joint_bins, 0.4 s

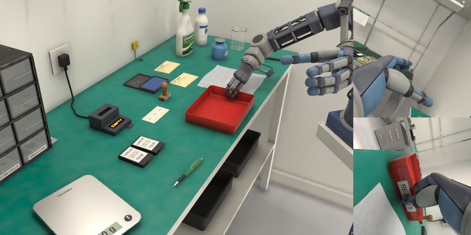R joints -62 -79 -121 96 -7 51 -137, 431 -537 23, 51 -2 -86, 52 80 29, 2, tips 13 29 105, 18 45 106, 3 43 105, -11 43 102. L joints -18 -3 13 143 64 -73 44, 618 75 426, 99 -14 -8, -15 -97 -19, 81, tips 13 10 103, 18 -89 104, 3 -89 105, -11 -90 102. Torso joints 580. Camera 949 533 669, -23 -81 -54, -96 27 1

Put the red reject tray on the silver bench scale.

132 139 137 133 131 132 136 0 129 137 124 128 124 126 128 124 126 129 127 127 128 128 128 128 128 128 128 255 128 128 128 128 128 128 128 128 128 128 128 128 128
